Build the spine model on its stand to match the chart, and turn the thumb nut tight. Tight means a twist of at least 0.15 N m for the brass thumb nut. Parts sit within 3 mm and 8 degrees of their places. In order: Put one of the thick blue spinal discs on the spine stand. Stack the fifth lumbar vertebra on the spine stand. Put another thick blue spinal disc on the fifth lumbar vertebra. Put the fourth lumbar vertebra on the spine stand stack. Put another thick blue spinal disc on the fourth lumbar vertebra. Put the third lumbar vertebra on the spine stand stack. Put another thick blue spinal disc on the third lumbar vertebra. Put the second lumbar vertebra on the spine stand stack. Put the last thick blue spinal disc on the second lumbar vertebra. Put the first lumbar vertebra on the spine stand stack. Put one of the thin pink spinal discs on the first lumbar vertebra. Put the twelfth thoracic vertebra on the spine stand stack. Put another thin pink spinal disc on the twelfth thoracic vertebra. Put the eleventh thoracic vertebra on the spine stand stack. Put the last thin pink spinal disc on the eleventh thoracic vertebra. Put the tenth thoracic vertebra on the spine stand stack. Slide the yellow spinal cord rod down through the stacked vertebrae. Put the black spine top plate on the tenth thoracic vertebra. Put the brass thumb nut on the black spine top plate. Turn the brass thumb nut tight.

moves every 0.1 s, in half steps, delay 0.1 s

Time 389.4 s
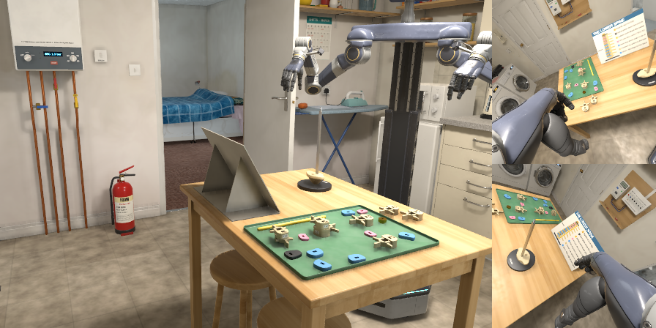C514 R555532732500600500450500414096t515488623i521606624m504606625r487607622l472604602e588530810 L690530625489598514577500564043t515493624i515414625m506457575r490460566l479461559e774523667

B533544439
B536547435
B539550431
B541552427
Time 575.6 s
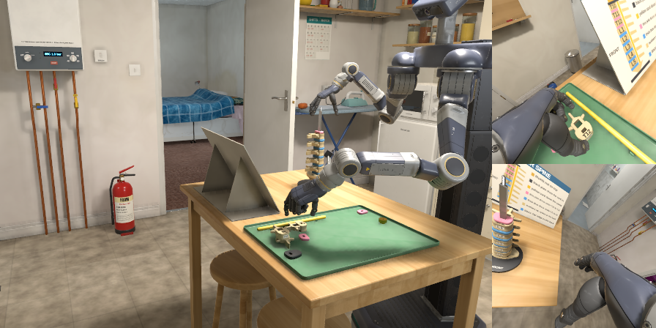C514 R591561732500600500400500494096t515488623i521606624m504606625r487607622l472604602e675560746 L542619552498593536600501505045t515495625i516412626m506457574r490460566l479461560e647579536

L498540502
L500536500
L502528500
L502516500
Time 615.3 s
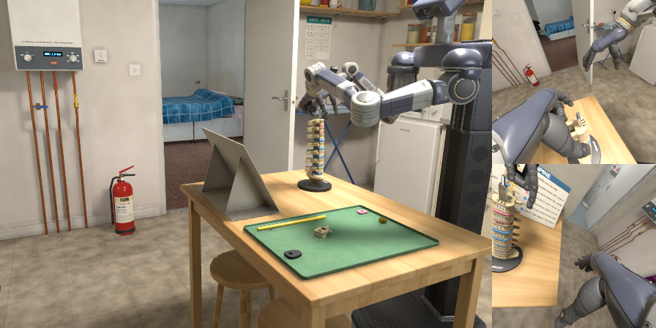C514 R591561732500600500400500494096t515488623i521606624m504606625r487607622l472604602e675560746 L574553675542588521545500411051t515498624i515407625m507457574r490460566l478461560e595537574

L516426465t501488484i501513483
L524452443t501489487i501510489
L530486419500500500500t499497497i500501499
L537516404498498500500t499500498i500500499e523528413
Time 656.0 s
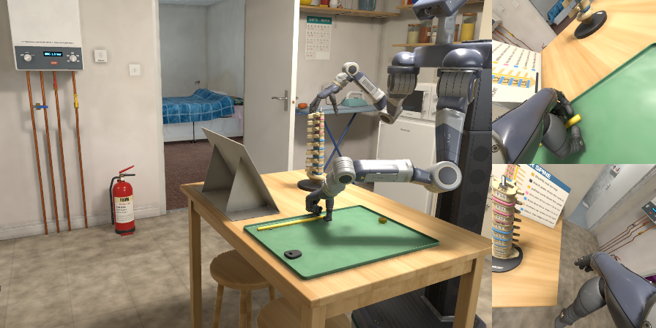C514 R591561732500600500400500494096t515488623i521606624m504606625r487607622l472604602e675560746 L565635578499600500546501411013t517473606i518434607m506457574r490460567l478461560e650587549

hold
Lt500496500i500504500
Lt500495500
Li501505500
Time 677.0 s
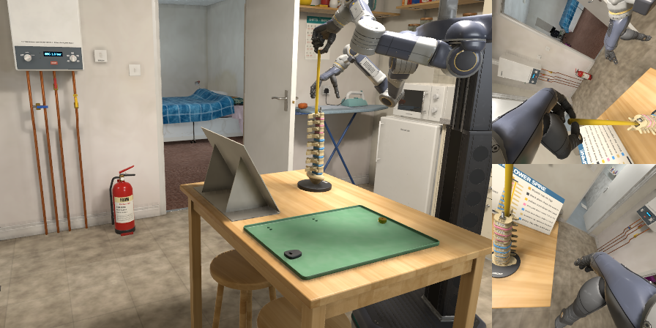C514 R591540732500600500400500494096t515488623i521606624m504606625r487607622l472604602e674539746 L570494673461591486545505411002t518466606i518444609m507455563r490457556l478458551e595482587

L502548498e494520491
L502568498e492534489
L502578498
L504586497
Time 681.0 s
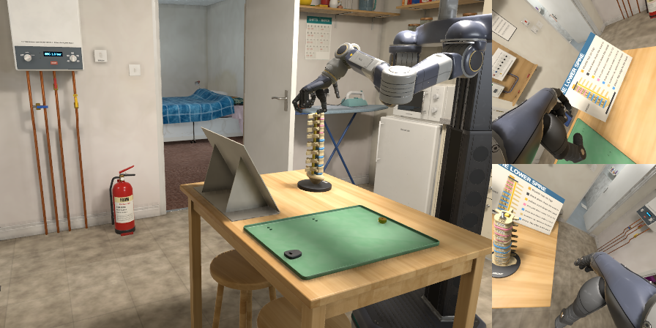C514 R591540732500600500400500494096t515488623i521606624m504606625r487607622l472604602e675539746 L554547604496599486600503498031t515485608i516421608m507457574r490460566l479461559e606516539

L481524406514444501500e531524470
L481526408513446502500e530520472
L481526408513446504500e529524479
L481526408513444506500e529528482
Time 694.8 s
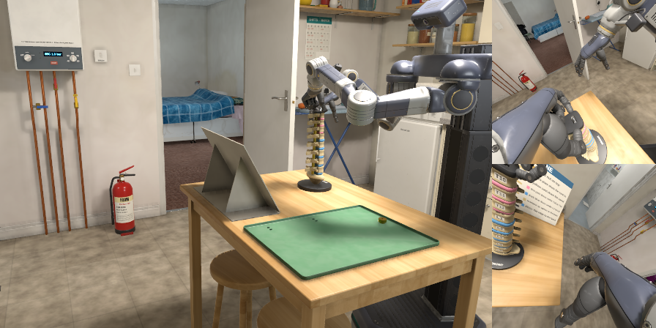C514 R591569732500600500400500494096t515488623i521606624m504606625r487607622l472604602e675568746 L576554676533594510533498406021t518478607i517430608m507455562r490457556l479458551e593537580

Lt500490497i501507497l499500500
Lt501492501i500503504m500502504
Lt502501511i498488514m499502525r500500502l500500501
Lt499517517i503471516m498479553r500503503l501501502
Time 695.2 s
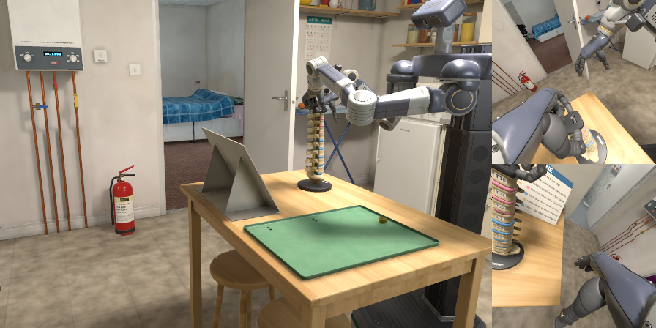C514 R591569732500600500400500494096t515488623i521606624m504606625r487607622l472604602e675568746 L576554676533594510533498406020t517478608i517429611m507456564r490457555l477458551e593537580

Lt496529514i505469511m499453556r500503506l501502505
Lt499529506i507478503m499436540r500502508l501502506
Lt500518500i505492500m501443520l500501504
Lt500508499i503497500m502442514
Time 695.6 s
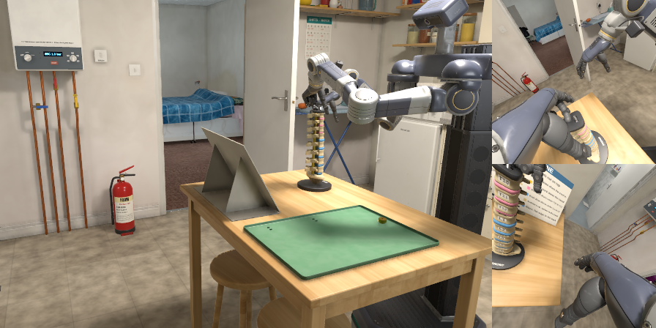C514 R592569732500600500400500494096t515488623i521606624m504606625r487607622l472604602e674568746 L576550675532594512534500406073t516506624i522396625m505441612r490460563l478461556e593536580

Lt499504499m502442509r500500502l500500502
hold
L503514506t499490501i500507501m500506503l501500502
L506468497i500512500m499518501
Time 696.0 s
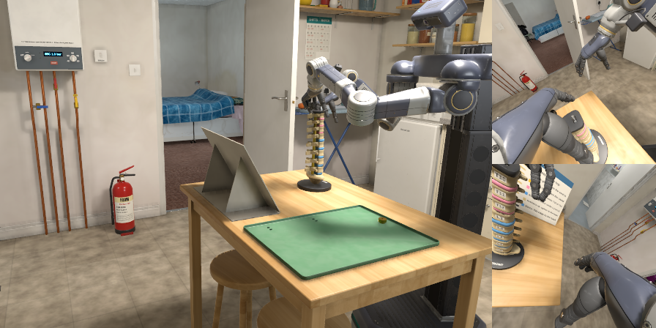C514 R591570733500600500400500495096t515488623i521606624m504606625r487607622l472604602e674568746 L575554676533594510533498406096t516511623i524396625m507383623r490460566l478461559e593537580

L510444488t500487501i500511500m499517501
L511432480t500489500m500506499e497458496
L514440465t500489500i500508499m500511500
R500500500 L522464443498502502500t500490500i500512500m500512500
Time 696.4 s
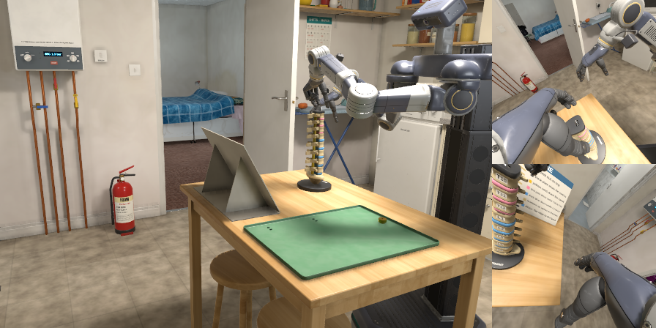C514 R592569732500600500400500494096t515488623i521606624m504606625r487607622l472604602e675568746 L577542673533594510533498406072t515495625i524408625m506408626r490460566l479461559e593531580

L530490421499506504500t500490500i500512500m500512500
L539512403499510504500t500491500i500512500m500511500
L544530396499512506500t500492500i500505500m500505500e518540411
L542540397497514507500t500498500i500505500m500505500e526542410
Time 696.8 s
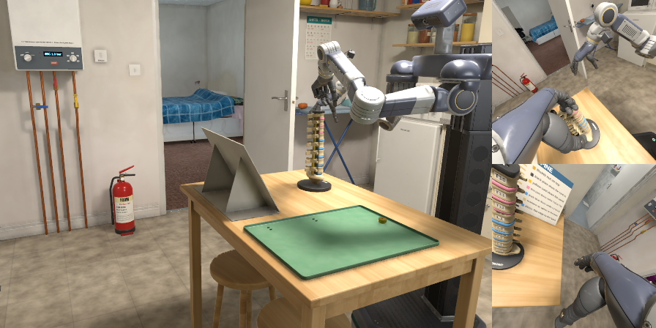C514 R591569732500600500400500494096t515488623i521606624m504606625r487607622l472604602e674568746 L584542655530595507528498404045t515484625i524423625m506423626r490460566l479461559e594534567

L543546399497516507500t500497500e534550417
L541552403497516509500t500498499i500503500m500503499e541556423
L539556403497516509500t500498500i500501500m500501500e550560428
L540560405499518508500e559562432
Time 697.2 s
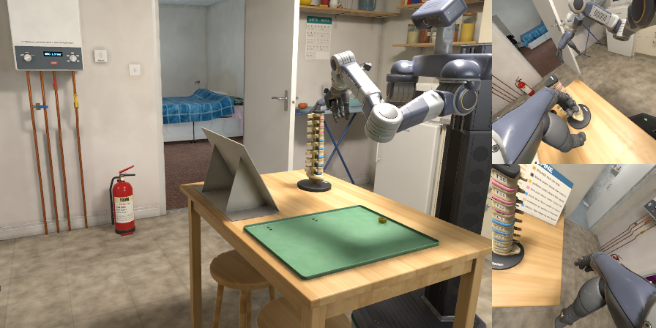C514 R591569732500600500400500494096t515488623i521606624m504606625r487607622l472604602e675568746 L592553633524597503518499402038t515480624i524427625m506427625r490460566l479461559e601545547

L540564407499518508500e568562437
L538566408498518511500e577562441
L536566410500518510500e584564450
L537570412500518510500e594564458
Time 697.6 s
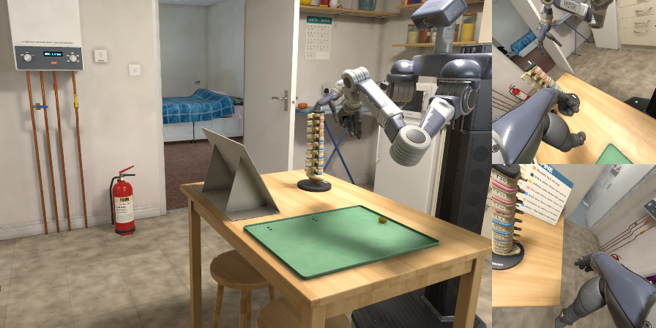C514 R591569732500600500400500494096t515488623i521606624m504606625r487607622l472604602e675568746 L600567613517599500504499400038t515480625i524427625m506427626r490460566l479461559e617559533

L535572414500518510500e601556463
L536574418500518510500e607536462
L534578421499516508500e613518459
L532580421499516508500e612512469
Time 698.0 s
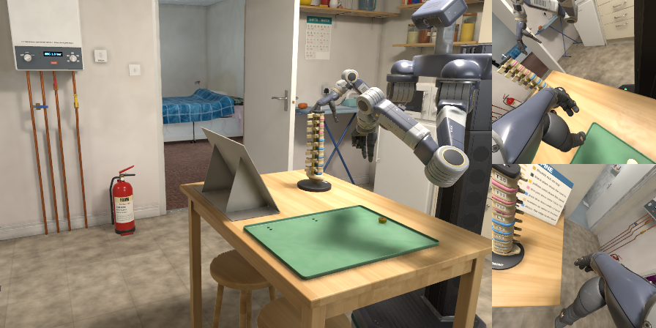C514 R591569732500600500400500494096t515488623i521606624m504606625r487607622l472604602e675568746 L608584594509600499491500400038t515480625i524427625m506427626r490460566l479461559e640572524

L531584423501516508500e610522490
L528588430501514508500e603530510
L525588438501512508500e588526516
L521586449499512506500
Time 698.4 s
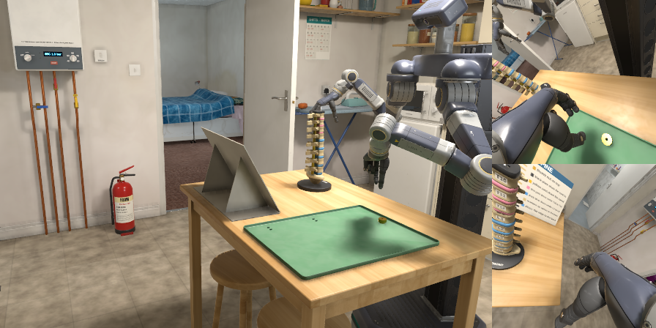C514 R591569732500600500400500494096t515488623i521606624m504606625r487607622l472604602e675568746 L614603578503600500481501402038t515480625i524427625m506427626r490460566l479461559e665577521

L514574463499508504500
L509556480501504504500
L505534493500502502500
L502514498
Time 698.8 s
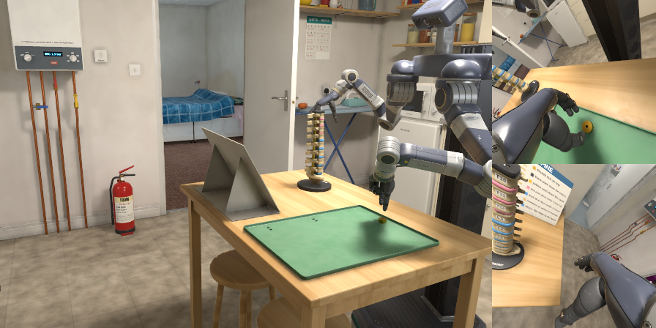C514 R591569732500600500400500494096t515488623i521606624m504606625r487607622l472604602e674568746 L617618571500600500476500403038t515480625i524427625m506427626r490460566l479461559e677580525

hold
L502498500
hold
hold
hold
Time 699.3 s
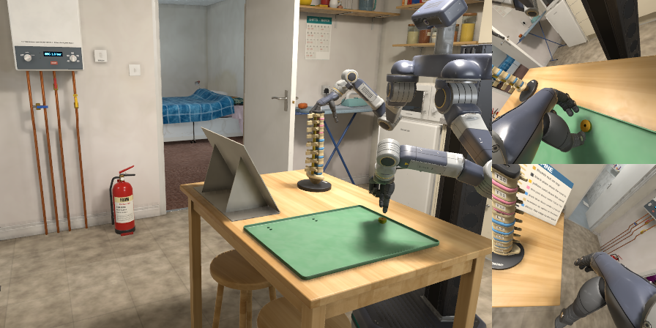C514 R591569732500600500400500494096t515488623i521606624m504606625r487607622l472604602e674568746 L617619571500600500475500403038t515480625i524427625m506427626r490460566l479461559e678581525

hold
L500500502
hold
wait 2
L502518498500502500500
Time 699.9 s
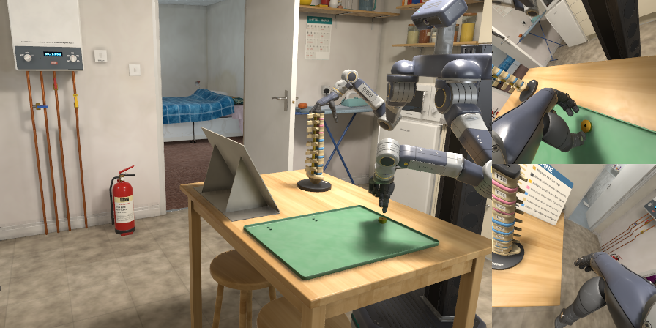C514 R591569732500600500400500494096t515488623i521606624m504606625r487607622l472604602e674568746 L616619572500600500475500403038t515480625i524427625m506427626r490460566l479461559e677581525

L500538498
L500544500
L502538500
L502528500500502502500
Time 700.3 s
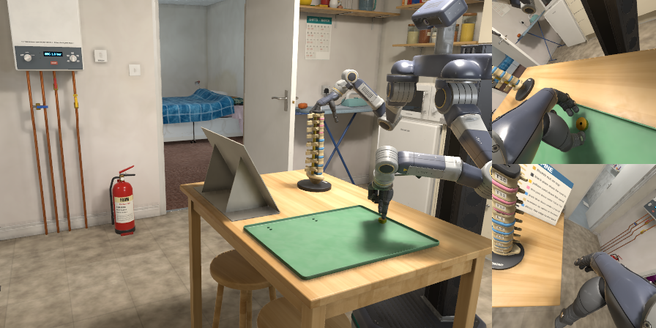C514 R591569732500600500400500494096t515488623i521606624m504606625r487607622l472604602e674568746 L616626571501600500475500403038t515480625i524427625m506427626r490460566l479461559e678582527

L502518500
hold
hold
hold
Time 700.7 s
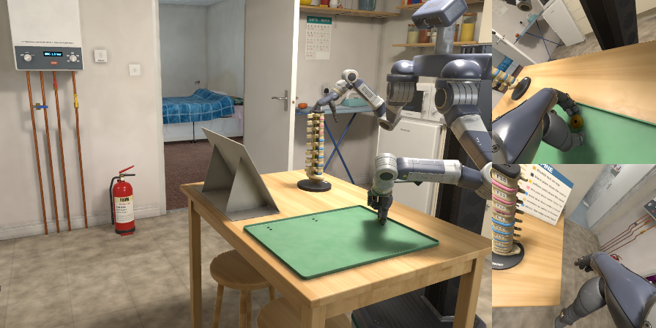C514 R591569732500600500400500494096t515488623i521606624m504606625r487607622l472604602e674568746 L616630571500600500474500404038t515480625i524427625m506427626r490460566l479461559e679583528

Rt500508501i500492501m500492500r500492500l500494503 Lt500494500i500505500m500506500
Rt500512501i500488501m500488500r500488500l500491505
Rt500508501i500493501m500489500r500489500 Lt500494500i500505500m500506500
Rt500505500i500496500m500495500r500495500 Lt500495500i500505500m500506500
Rt500503500m500499500r500498500 Lt500495500i500505500m500506500
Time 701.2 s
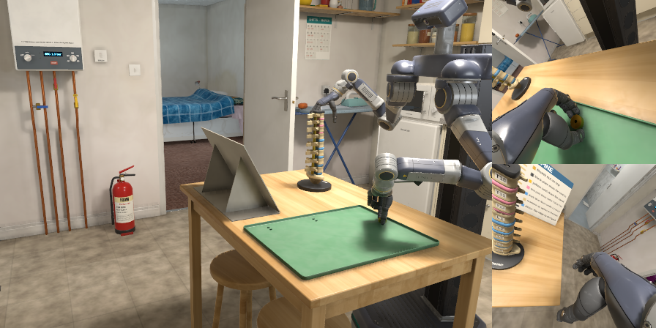C514 R591569732500600500400500494083t515498624i521595626m504596625r488596622l472597606e674568746 L616630571500600500474500404027t515474625i524432625m506432626r490460566l479461559e679583528

Rt500511501i500494500m500499500 Lt500495500i500505500m500506500
Rt500504500i500499500 Lt500500499i500505500m500500499
Rt500499500 Lt500494498i500502499m500504498
Lt501485496i499505498m500507497r500499498l500500499
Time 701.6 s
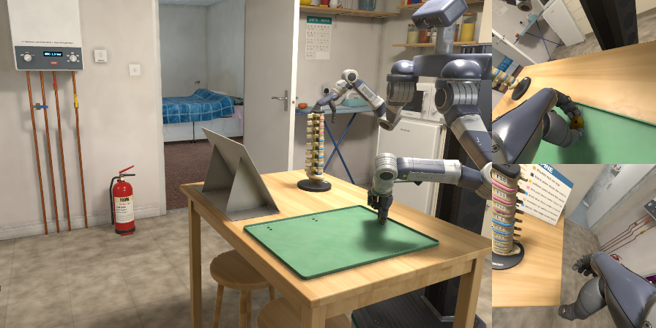C514 R591569732500600500400500494073t515505625i521592626m504594625r488594622l472595607e674568746 L616630572500600500474500404022t515473625i524436626m506436626r490460566l479461559e679583528

Lt502476493i499508497m499511496r500500497l500500497
R504502497502494500500 L502488500t501481495i499507498m499509497
R503508493502484498500t500499500 L500468502m499510496r500500497
R504516489504472497500 L496444509500496500500t501483495r500500497l501499498
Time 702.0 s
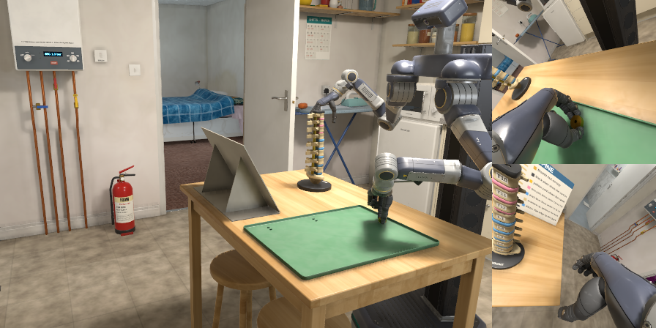C514 R591569732500600501400500493078t515501625i521593626m504594625r488594622l472595607e674568746 L616629571500600500474500404019t516470624i524437625m506436626r490460563l479461557e678583528

R505522485506462497500 L489420520500492500500l501499498
R505522483506456499500 L481410538500490500500t501481494i498509498m500511496r500500497l501499498e456488484
R505522481506452501500 L473408554500484500500t501479493i498510497m500512495l500500498e438488485
R502524479504450501500 L467412565500480500500t502476492i498511497m500513495r500500497l500500498e425490489
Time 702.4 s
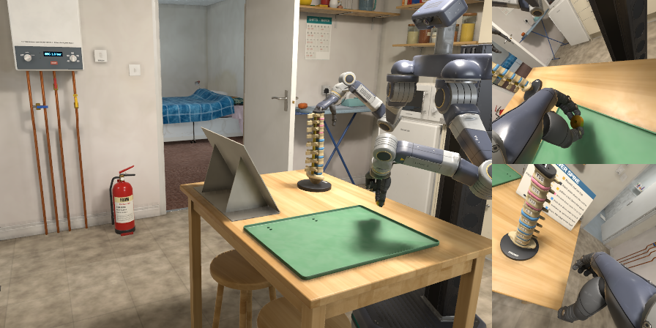C514 R592574729502600505406503466078t515500625i521593626m504594625r488594622l472595607e674570745 L613613576500600500479500402019t516471625i524437625m506436626r491460560l479460555e672581525

R502522479503450504500 L462418572500478500500r499499497l500500498e413486493
R503520481503452506500 L459422577500476500500e404478497
R502520479503452508500 L459424579502474500500i499510496l500499499e401472502
R502518477502452510500 L460428581502472502500e398466508
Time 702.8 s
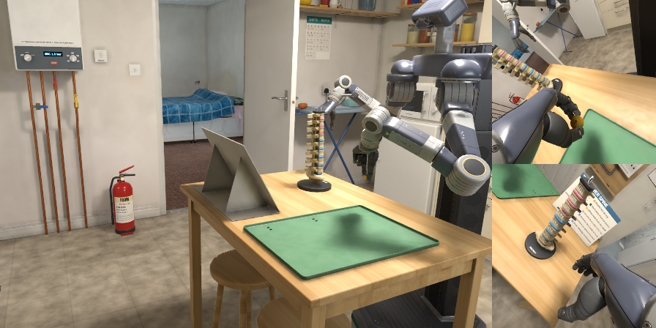C514 R592579725497600507425503434078t515500625i521593626m504594625r488594622l472595607e673572743 L605595592500600499495499400019t515470625i523437626m507436626r490459557l479459552e653577523

R502516477500452512500 L458430583500470502500e393458517
R500516478499454514500 L459432585500470500500r500498499l500499499e392450530
R500516478497454517500 L459434585502470500500e397444539
R500516476497454519500 L459436587502470502500e403440548
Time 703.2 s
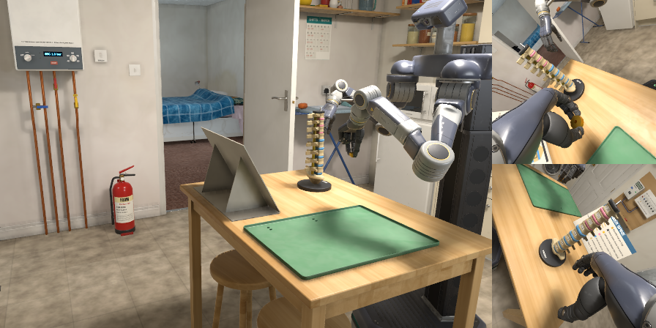C514 R591583720485599505454498411078t515500625i521593626m504594625r488594622l472595607e671574742 L595579610500600499517499401019t515470625i524438625m507436626r490459557l478458552e629567527

R497514474498454521500 L459438587502470502500e409436559
R497512474496456521500 L461438586500472500500e417434568
R499510474494458521500 L461438588500472500500e425430577
R499510472492458524500 L460440591502472502500e437434581
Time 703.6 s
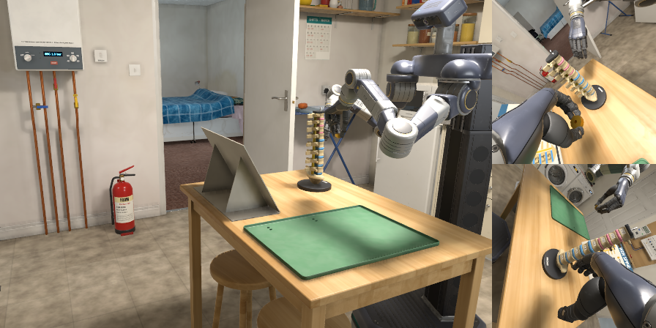C514 R590586714470595494489491401078t515500625i521593626m504594625r488594622l472595607e669578739 L585565630500600499538499408019t515470625i524438625m507436626r490457556l478458551e608552540

R497508472492458526500 L462442590502474502500e449434587
R497506472493460528500 L464442592500474502500e458434593
R499506470491462530500 L466444592500476502500e469434595
R498504468489464530500 L471448589500480500500
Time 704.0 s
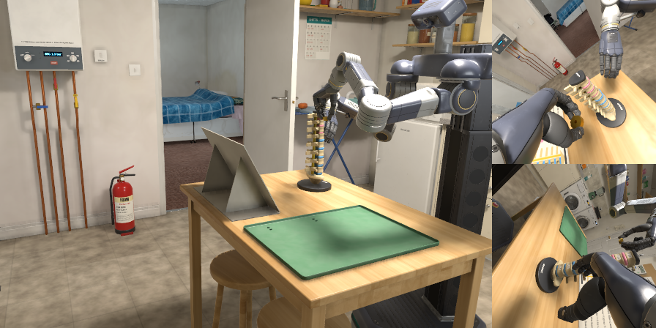C514 R588588707457587477523486404078t515500625i521593626m504594625r488594622l472595607e667581736 L576552651500600499556499417019t515470625i524438625m507436626r490457556l478458551e595537560

R498502468487464531500 L479454583500482500500
R499502470488466533500 L490466569502486502500
R499500470486468535500 L503482548502492502500
R500498467484468535500e491510485 L509492525500496502500
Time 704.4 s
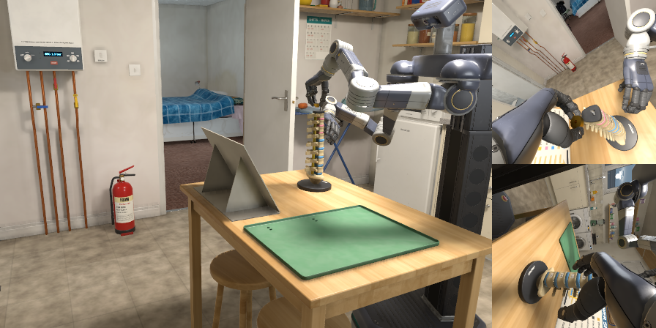C514 R587589700446572456551487415078t515500625i521593626m504594625r488594622l472595607e665585732 L571542670501600500567499426019t515470625i524438625m507436626r490457556l478458551e593526580

R500496467484470535500
R500496467484472535500
R496498468482474538500 L502500498
R486498458487488529500
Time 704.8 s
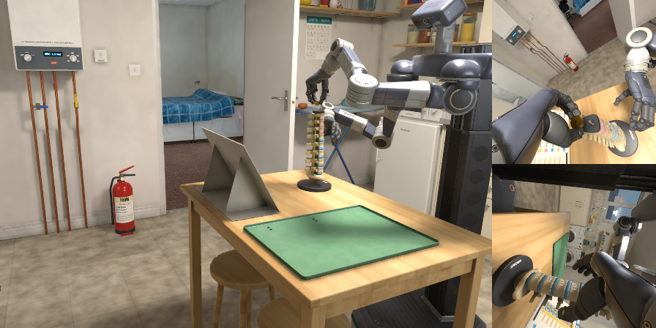C514 R587588692442550435572494431078t515500625i521593626m504594625r488594622l472595607e663588728 L572541673500600500568500427019t515470625i524438625m507436626r490457556l478458551e593524584

R469496441494510513500
R464494435499522504500e501520469
R470496448500520502500
R482498469500514500500
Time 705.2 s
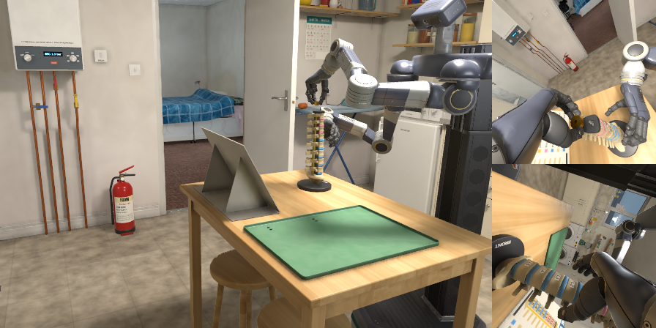C514 R580587681435537434571500430078t515500625i521593626m504594625r488594622l472595607e662593722 L572541674500600500568500427019t515470625i524438625m507436626r490457556l478458551e593524584

hold
hold
hold
hold
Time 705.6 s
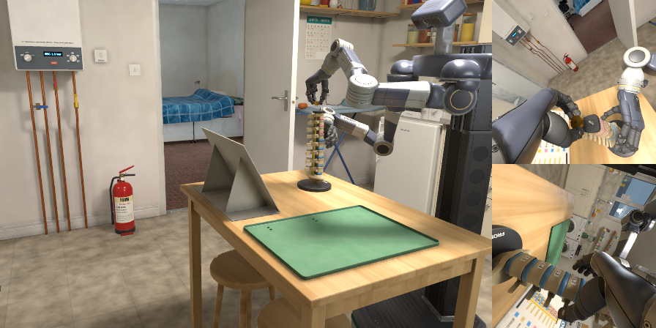C514 R577587677431537438567500425078t515500625i521593626m504594625r488594622l472595607e662594719 L572541674500600500568500427019t515470625i524438625m507436626r490457556l478458551e593524584

hold
hold
L503498495
hold
hold
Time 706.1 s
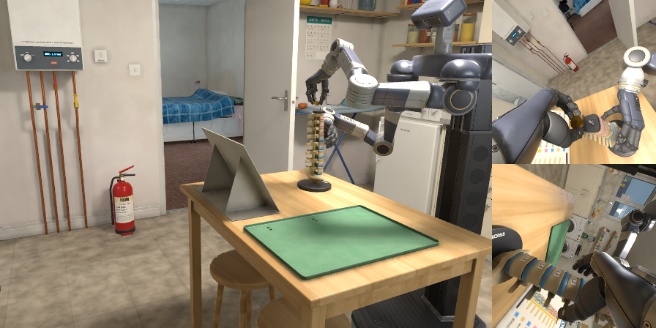C514 R577587677431537438567500425078t515500625i521593626m504594625r488594622l472595607e662594719 L572541673500600500568500427019t515470625i524438625m507436626r490457556l478458551e593524584

hold
L511500502
L520502509499500504500
L522500510
L520498509497498505500
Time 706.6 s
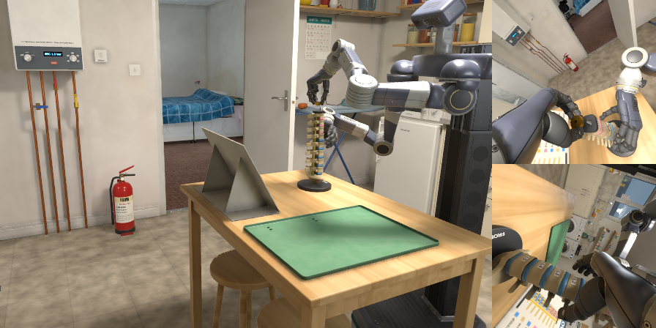C514 R577587677431537438567500425078t515500625i521593626m504594625r488594622l472595607e662594719 L573541674499600499568500427019t515470625i524438625m507436626r490457556l478458551e593524584

L513500504
L508500501
L504504499
L504506497
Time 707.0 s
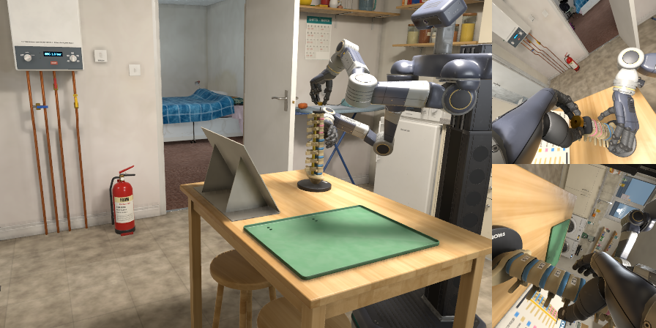C514 R577587677431537438567500425078t515500625i521593626m504594625r488594622l472595607e662594719 L576542676497600498569501427019t515470625i524438625m507436626r490457556l478458551e593523586

Lt503476491m499513494
hold
hold
L502500498
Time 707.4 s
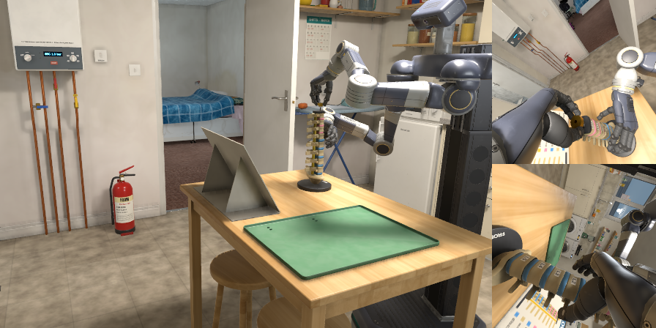C514 R577587677431537438567500425078t515500625i521593626m504594625r488594622l472595607e662594719 L576543676497600498569501427018t516470624i524437625m507436626r490457556l478458551e593524586

L502504498
L502506498e499502496
L504506497e499500496
L504508497e500504498
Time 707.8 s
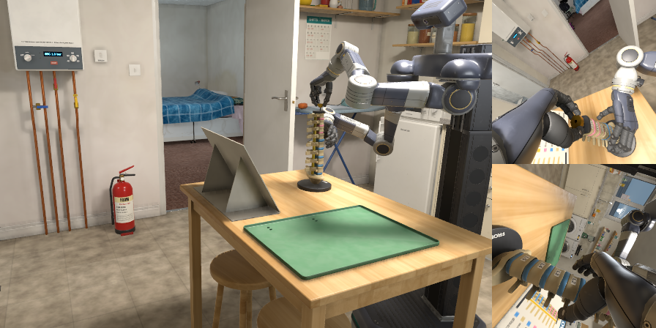C514 R577587677431537438567500425078t515500625i521593626m504594625r488594622l472595607e662594719 L576543676497600498569501427018t517470624i524437625m507436626r490457556l478458551e593524586

L502508500e500504500
L502506500
L504506497
L504504497
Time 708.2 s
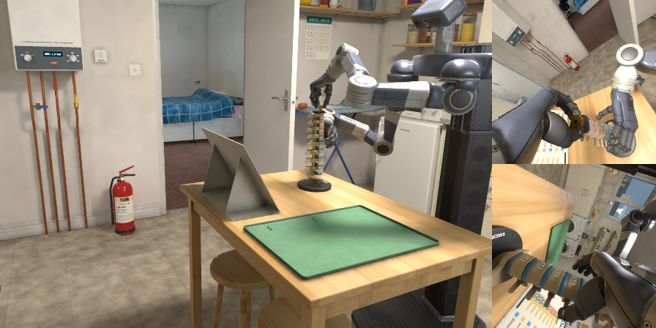C514 R577587677431537438567500425078t515500625i521593626m504594625r488594622l472595607e662594719 L576545676497600498569501427018t517470624i524437625m507436626r490457556l478458551e593525585

hold
Lt501477492
hold
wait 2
L504500497500526500500
